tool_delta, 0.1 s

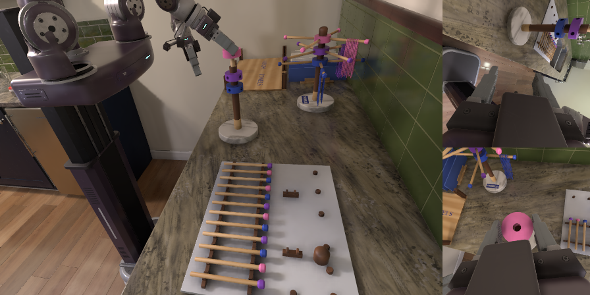R 10 188 818, 70 70 10, 14 0 -99, 57. L -137 304 1034, 28 64 -71, 3 -75 -66, 66. Base. Camera 508, -6 57 82, 99 11 0

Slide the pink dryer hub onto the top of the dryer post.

R492501508500500500490 L500500500 B500500500
